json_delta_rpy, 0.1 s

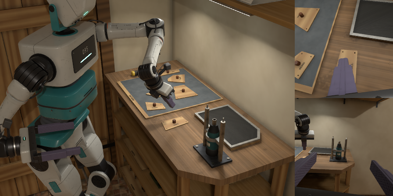R 264 -365 248, 81 58 -7, 58 -81 -6, 128. L 470 157 110, 28 49 -83, 87 -50 0, 0. Camera 802 -1203 925, -27 83 -49, 95 30 -3

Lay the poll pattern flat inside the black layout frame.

{"left": {"position": {"x": -2.7, "y": -7.3, "z": -7.5}, "rotation": {"roll": 0.2, "pitch": -0.1, "yaw": 0.2}, "grip": 0.31}}
